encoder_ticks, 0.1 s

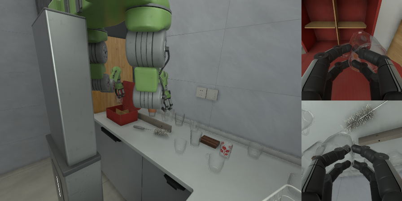R joints -36 17 45 50 39 -137 7, 544 68 219, 18 -14 -97, 26 96 -9, 0, tips 18 -8 145, 18 7 146, -18 5 146, -18 -9 145. L joints 47 17 44 50 49 -124 -93, 482 599 217, 21 8 -97, 0 100 9, 0, tips 18 8 145, 18 -7 145, -18 -8 145, -18 7 146. Torso joints 768. Base. Camera -225 -524 554, 68 68 -27, 71 -70 4
1644,2242,2558,2614,2488,491,2132,0,18,-8,145,18,7,146,-18,5,146,-18,-9,145,2588,2247,2549,2618,2604,638,986,0,18,8,145,18,-7,145,-18,-8,145,-18,7,146,768,0,0,2048

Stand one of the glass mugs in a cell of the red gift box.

1644,2244,2557,2613,2487,492,2131,0,20,18,126,16,-25,127,-20,-27,125,-20,26,121,2574,2267,2510,2608,2570,693,976,0,20,-17,129,16,26,124,-20,27,122,-20,-28,121,768,0,0,2048
